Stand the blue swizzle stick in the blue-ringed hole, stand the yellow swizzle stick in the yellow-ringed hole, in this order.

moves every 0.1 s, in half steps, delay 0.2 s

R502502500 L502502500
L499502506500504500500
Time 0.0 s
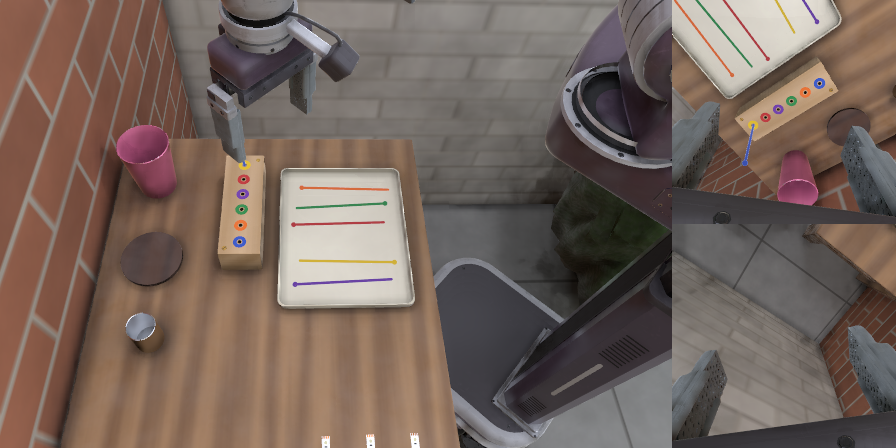C558 R538620431499600500432500426094e587515420 L485617351501600500432501426094e527506346

L492504517500512500488
L485506528500524500500
L482508535500536500474
L481512539500544502500
L479514541500548502478
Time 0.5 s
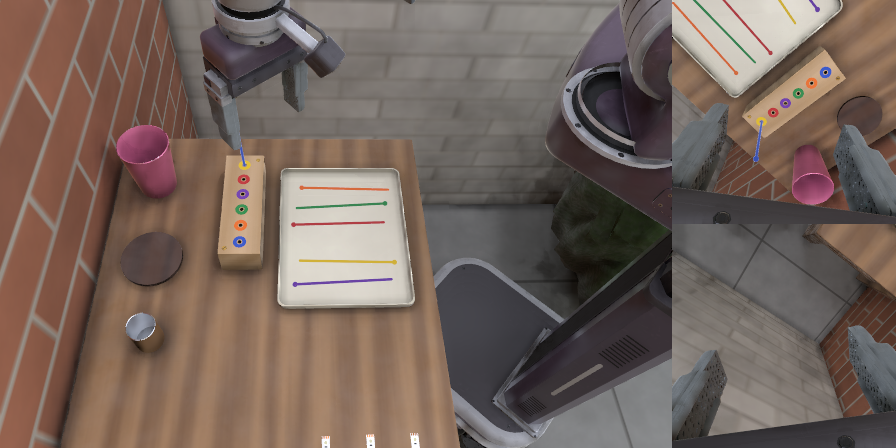C558 R538620431499600500432500427094e587515420 L483618356501600500423501436067e525507348

L479516541500548500500
L477518541500548500486
L477520541500548502500
L479524541502548502500
L482528536502548502500
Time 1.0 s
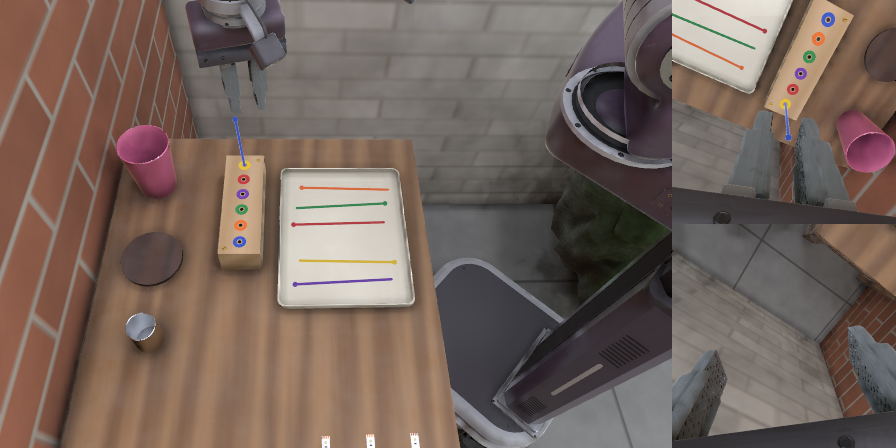C558 R538620431499600500432500427094e587515420 L476622367501600499403501476020e520513354

L484532532500548502500
L487534526500544502500
L490536519500540502500
L495536511500530502500
L499530504502514500500
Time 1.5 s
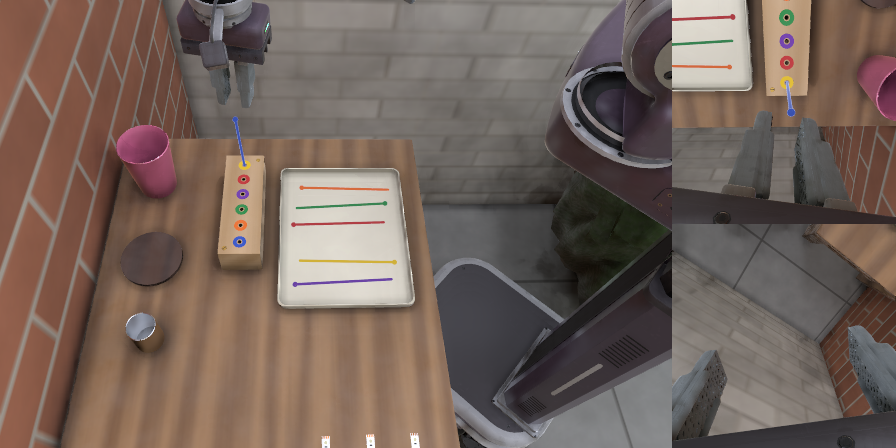C558 R538620431499600500432500427094e587515420 L472630376500600499402500519020e515521360

L500520502502504500500
hold
L502502500500500502500
hold
hold
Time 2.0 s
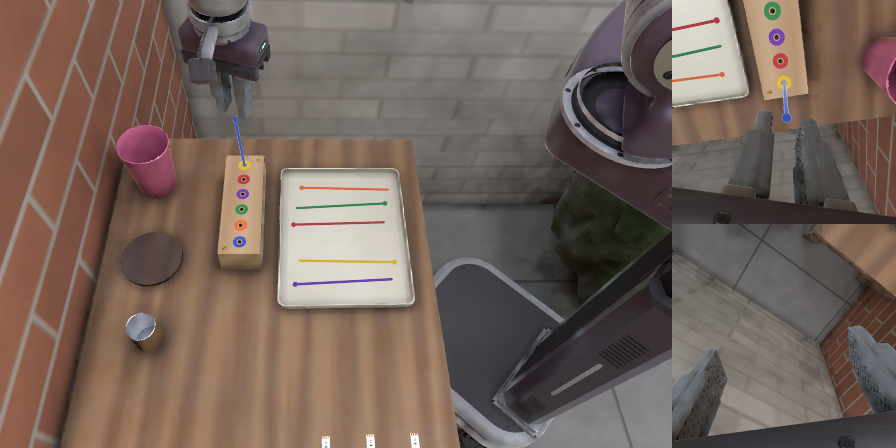C558 R538620431499600500432500427094e587515420 L471636377500600500404500529020e512526362

L502506500
L500514502
L501528504
L502540502
L502542500
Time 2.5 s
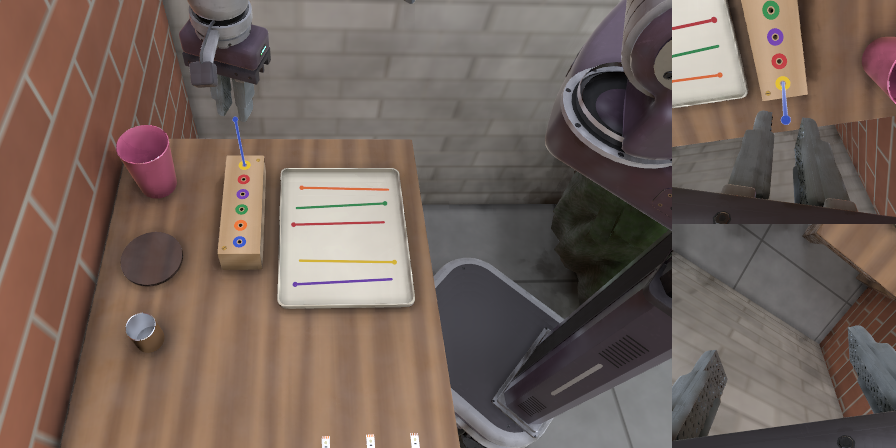C558 R538620431499600500432500427094e587515420 L470638377500600500404500529020e512526362

L502536500
L502526500
L502512500
L502504500
hold
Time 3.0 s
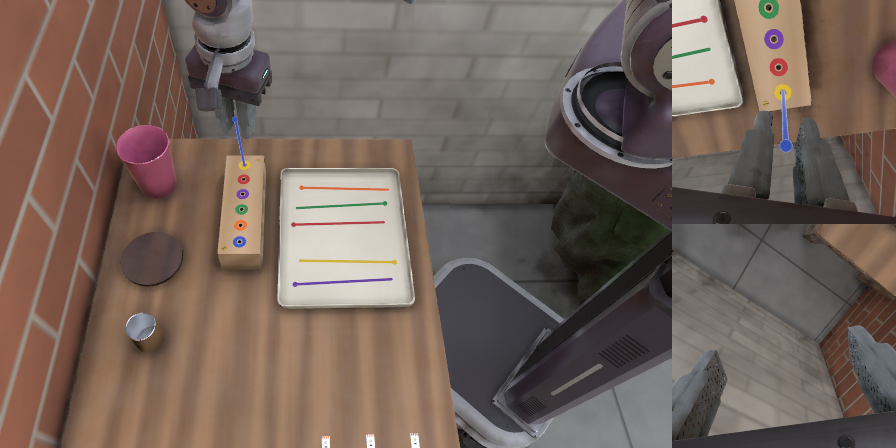C558 R538620431499600500432500427094e587515420 L470647377500600500404500529020e509533363

L502500500500500500480
hold
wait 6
L504502499
hold
hold
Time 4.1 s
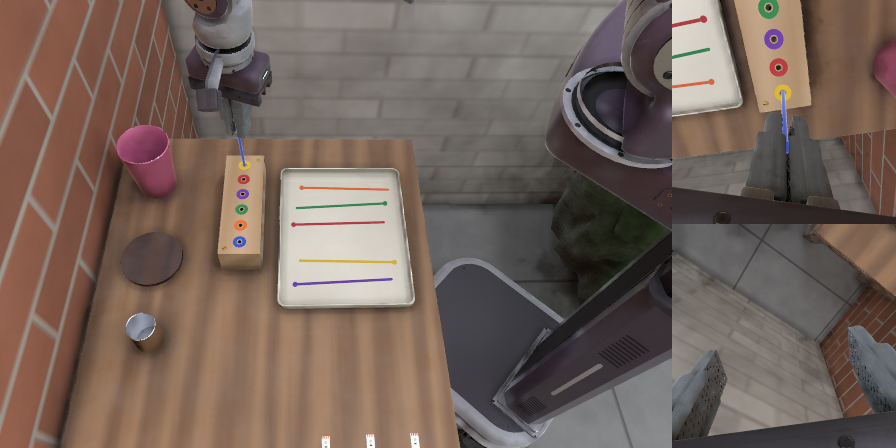C558 R538620431499600500432500427094e587515420 L470647377500600500404500529006e509534363

hold
L502480500
L502456498
L501430496
L504418487
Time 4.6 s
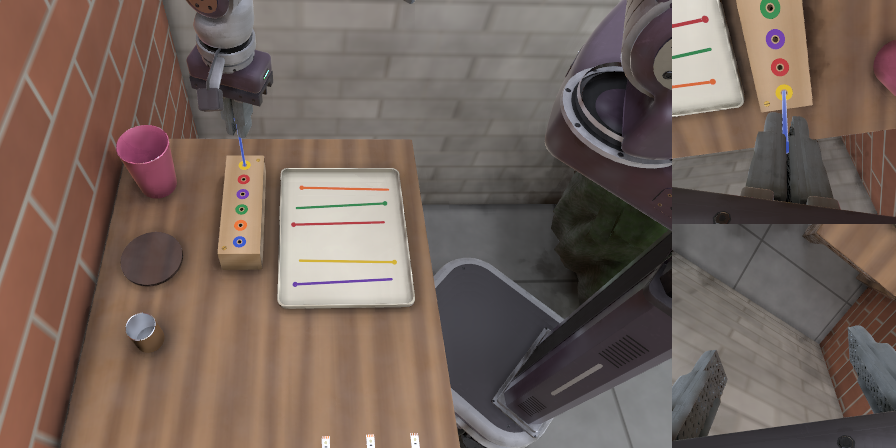C558 R538620431500600500432500427094e587515420 L471646377500600500404500529006e509532363

L506438453
L505470415
L505494395
L507502392
L507508398
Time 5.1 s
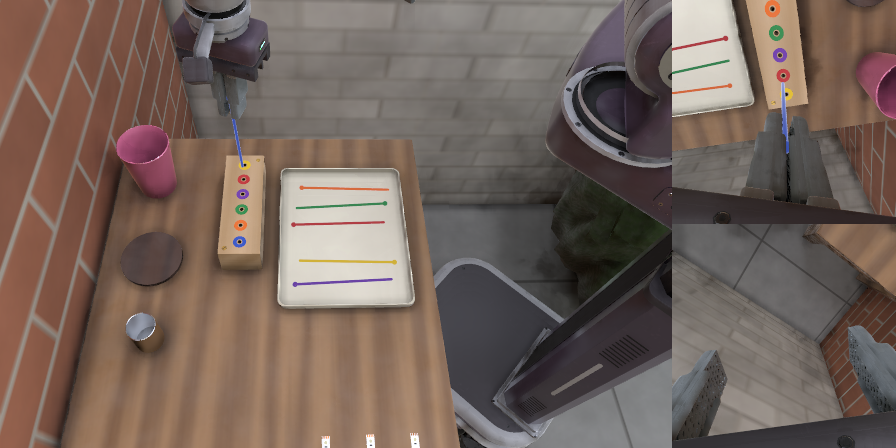C558 R538620431499600500432500427094e587515420 L471630368500600501404499529006e515520355

L505510413
L504516439
L504522465
L502516486
hold
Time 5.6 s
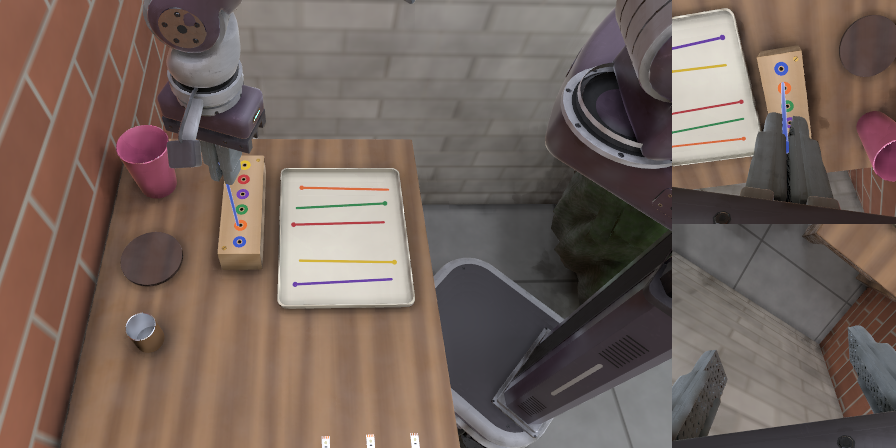C558 R538620431499600500432500427094e587515420 L472631344500600501404500529006e514519342

hold
L504502499
L504506499
L502510500498500502500
L502512500
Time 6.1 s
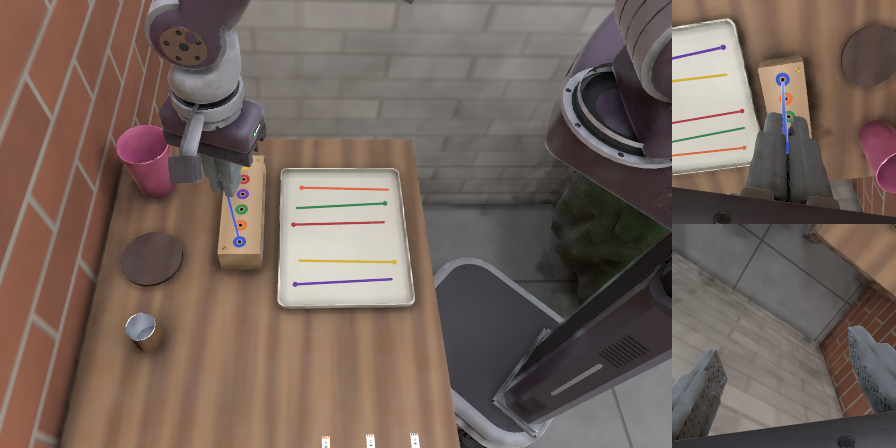C558 R538620431499600500432500427094e587515420 L472633342500600500404500529006e513520341

L504512499
L504512499
L502512500
L502512502500500502500
L502512502
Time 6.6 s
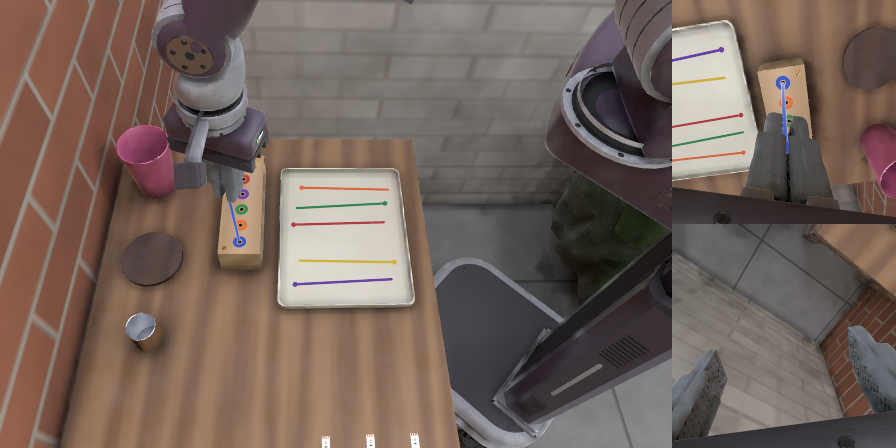C558 R538620431499600500432500427094e587515420 L472636342499600499404499529006e512522341

L502512500
L502512500
L502512500
L502512500
L502512500
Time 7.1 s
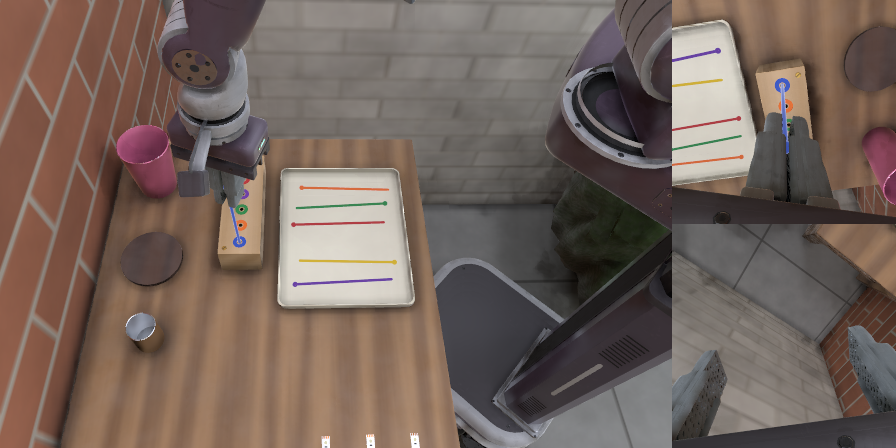C558 R538620431499600500432500427094e587515420 L472639342498600500404499529006e511524341

L502512500
L502512500
L502512500
L502512500
L502512500
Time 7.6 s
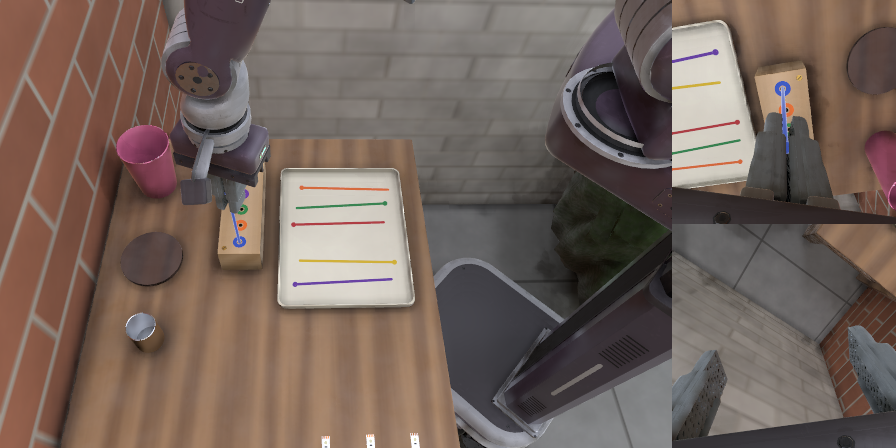C558 R538620431499600500432500427094e587515420 L472642342498600500404499529006e509526341

L502512502
L502512502
L502512500
L502512500
L502510500
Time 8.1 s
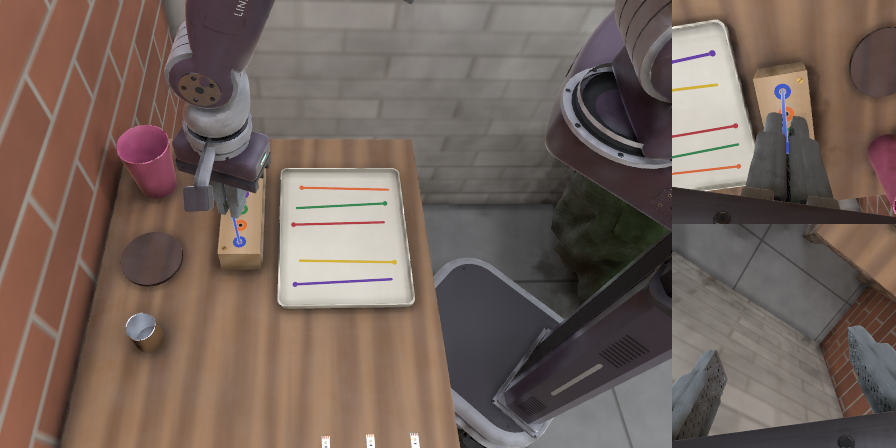C558 R538620431499600500432500427094e587515420 L472645342498600499404499529006e508528342

L502508500
L502508500
L502500500
hold
hold
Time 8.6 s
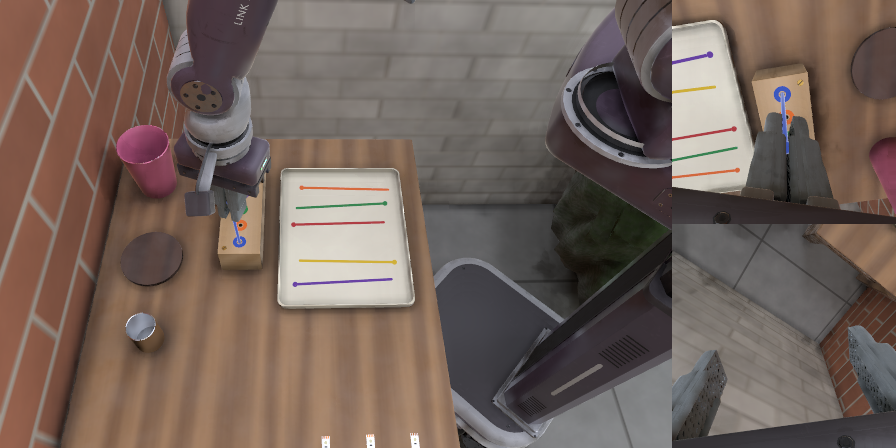C558 R538620431499600500432500427094e587515420 L472647342498600499404498529006e507530342

L502502500
hold
hold
L502500500500500500515
L502500500500500500513
hold
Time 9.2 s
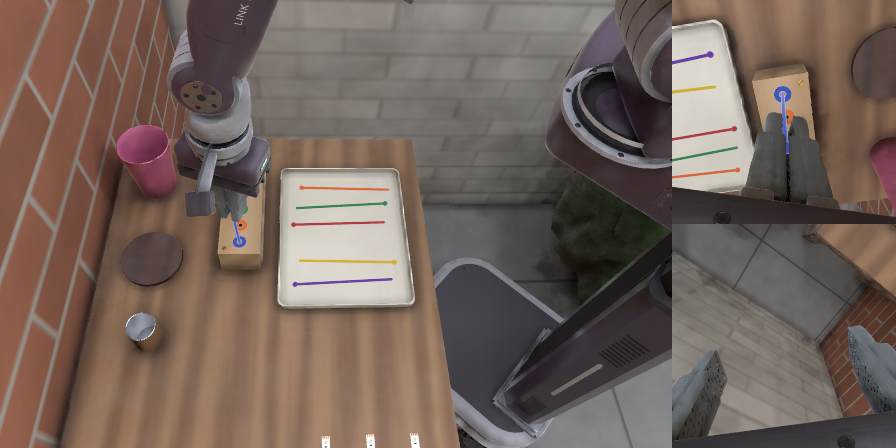C558 R538620431499600500432500427094e587515420 L472647342498600500404498529006e507530342

hold
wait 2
L502480500
L504458499500502500500
L510448501500510500500
L516448500500518498500
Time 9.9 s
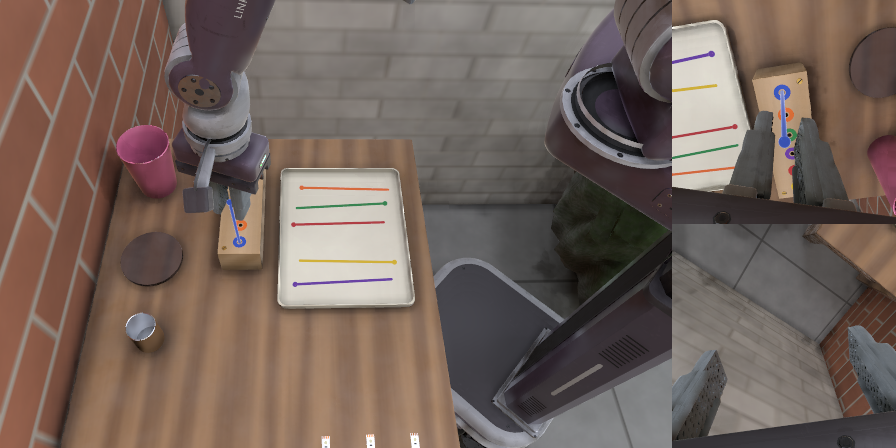C558 R538620431500600500432500427094e587515420 L472644342498600500404498529019e508528341

L526460499500528498500
L538476497500534500500
L550488498500538498500
L560498498500538498500
L566508498500536498500
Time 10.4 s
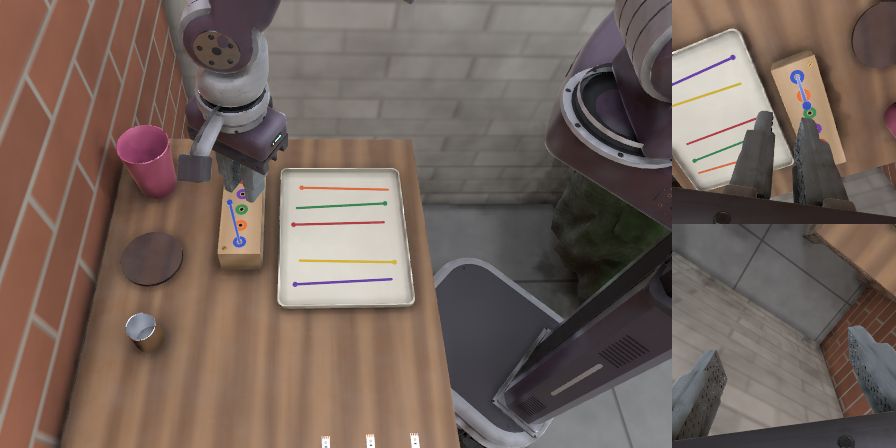C558 R538620431500600500432500427094e587515420 L479633342498600500414498551019e515518341

L574516497500538498503
L576526498500538500500
L578534498500538500500
L578544496500536498500
L576552496500536498500
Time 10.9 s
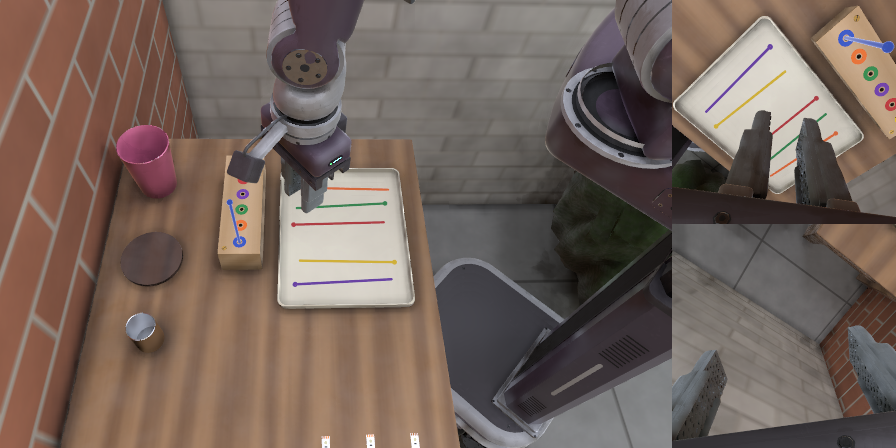C558 R538620431500600500432500427094e587515420 L497637341499600500437499578022e520514341

L570560497500536500500
L566570498500538500500e464558499
L556578499500538500500e456576500
L548584498500536500500
L536584499500528500500
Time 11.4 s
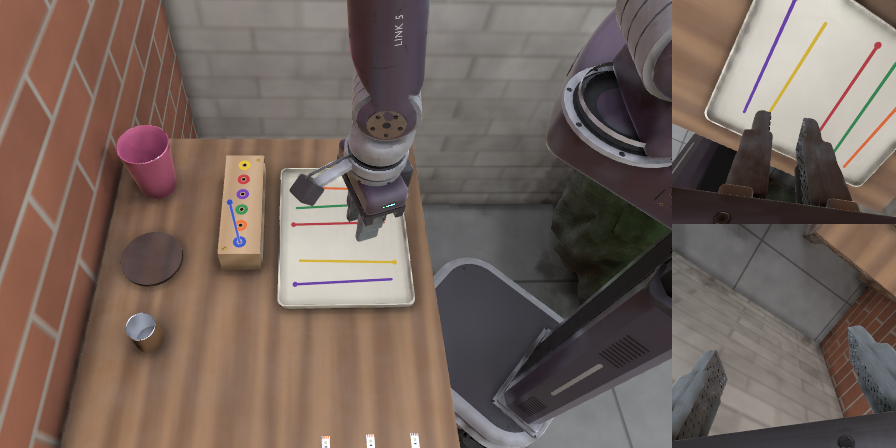C558 R538620431499600500432500427094e586514420 L516653340500600500468500595022e515525340

L524580499500520500500
L512562500
L506542499
L502520500
hold
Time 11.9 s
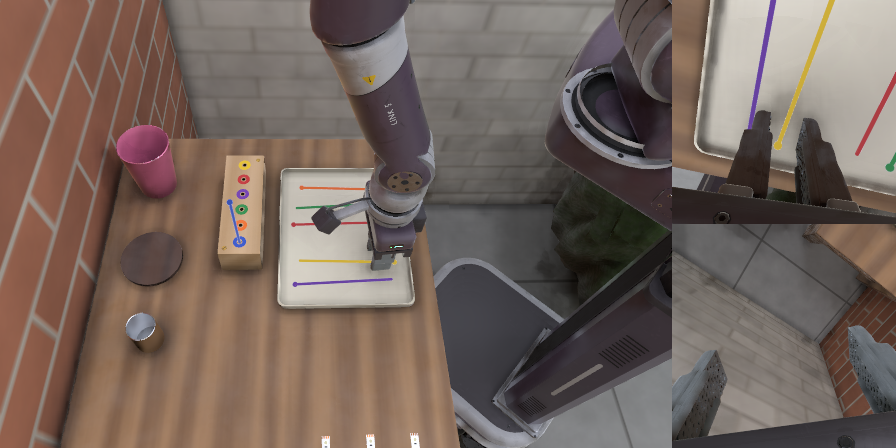C558 R538620431499600500432500427094e587515420 L523673340501600500487500599022e507547341

hold
L502502500
L502504502
L504508503500502500500
L504510503
L502510502
